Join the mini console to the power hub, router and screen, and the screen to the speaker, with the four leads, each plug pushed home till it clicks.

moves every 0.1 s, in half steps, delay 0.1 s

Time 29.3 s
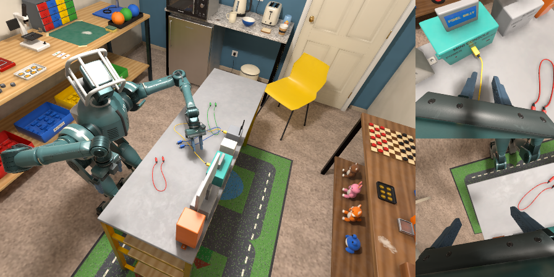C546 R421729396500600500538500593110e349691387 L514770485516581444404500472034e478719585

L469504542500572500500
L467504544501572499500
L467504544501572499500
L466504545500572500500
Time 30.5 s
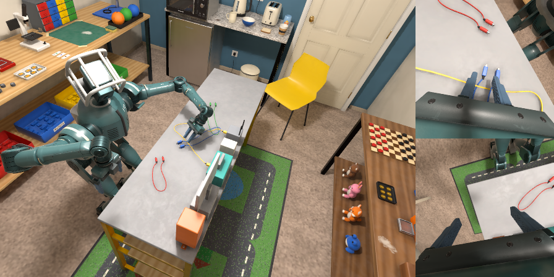C546 R421729396499600500538500593110e349691388 L496778508452582468445500584034e479732587

L500502500501500499500
hold
hold
L496506493507502504489
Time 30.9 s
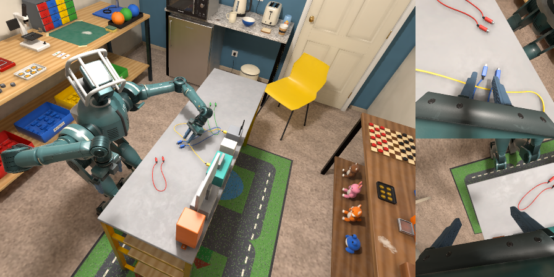C546 R421729396499600500538500593110e349691388 L496779508452582469445500584034e479732587

L489510486513504510500
L482518476524506516500
L479524470530506518500
L484526476523504514500
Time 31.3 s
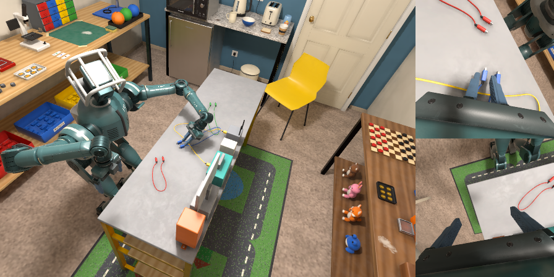C546 R421729396499600500538500593110e349691388 L493782504443581484449481584023e483732575

L493526490510502507500e507504473
L497522500
L499518501503500500500
L499512504513500507500
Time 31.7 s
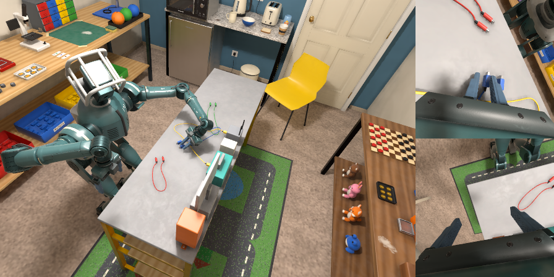C546 R421729396500600500538500593110e349691387 L491786502440579488451475584023e484733572

L496514510521500513500
L496514513525500514500
L494514514524500513500
L497514514516500507500
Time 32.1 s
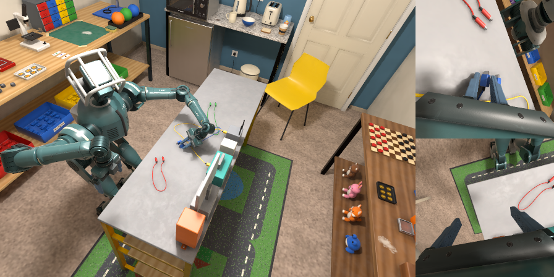C546 R421729396500600500538500593110e349691387 L490787505432574501455457578024e485734565

L499514513
hold
hold
hold
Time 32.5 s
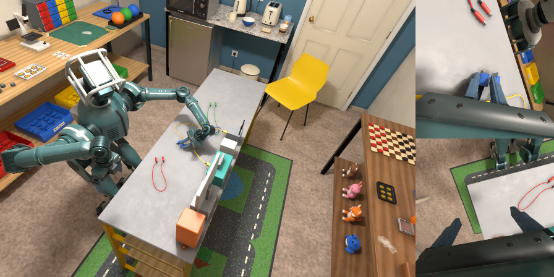C546 R421729396499600500538500593110e349691388 L490788506432573503455455577023e485734565

L500504503500500500497
hold
L500504503499500499500
L500504503487500493500
L500504506476500484500
L500506506469500480500
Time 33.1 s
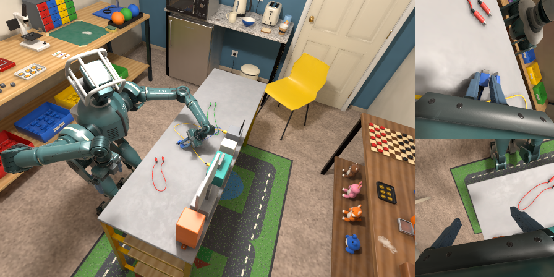C546 R421729396499600500538500593110e349691387 L490789506434575498453462580022e485734570

L499506504467500479500
L497506503469500480500
L499508504472500483500
L499510504476500487500
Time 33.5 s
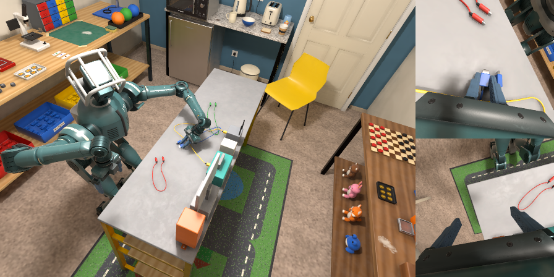C546 R421729396499600500538500593110e349691387 L490790507446582479450489586021e481735584

L497512503486500492500e489502528
L499510501493500496500e496500510
L499508501e500500503
hold
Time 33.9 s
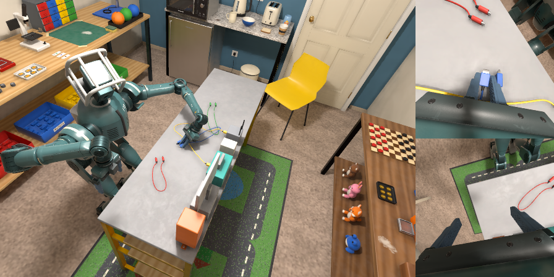C546 R421729396500600500538500593110e349691388 L490790507451582470449501586021e479736588

hold
L499506501501500501490
L499502501501500501490
L499502501503500500490
hold
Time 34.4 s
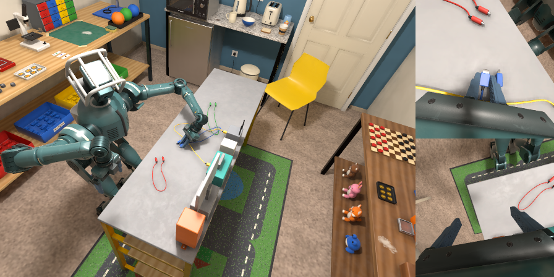C546 R421729396499600500538500593110e349691388 L490790507450582470449500586020e479735588

L499502501500500500500
L499498501
L499484501
L500464497501498501500
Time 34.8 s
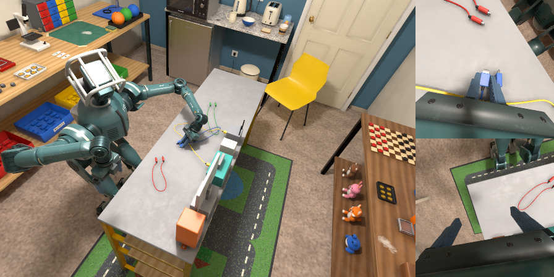C546 R421729396499600500538500593110e349691388 L489790508451582471449500586020e479735588

L506434486500486500500
L511418475500470500500
L518438462500452500500
L524474451500438503500e493480510
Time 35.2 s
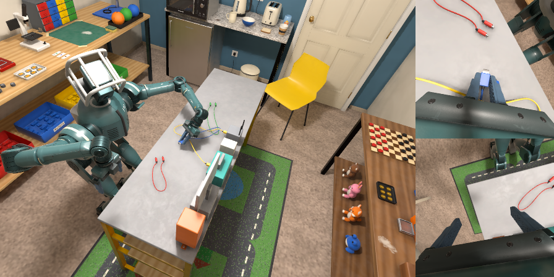C546 R421729396499600500538500593110e349691388 L491776504456582463436500577020e478730589

L528494446499432501500
L528500446499432501500
L528502449500432500500
L528502449500432500500
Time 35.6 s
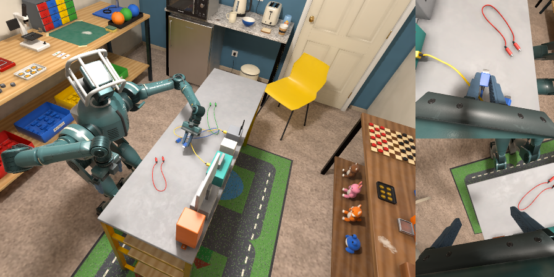C546 R421729396499600500538500593110e349691388 L497775492478582447407499537020e477727589

L530500451499432499500
L530500453499432501500
L530500453499432501500e508456463
L530502453500432500500
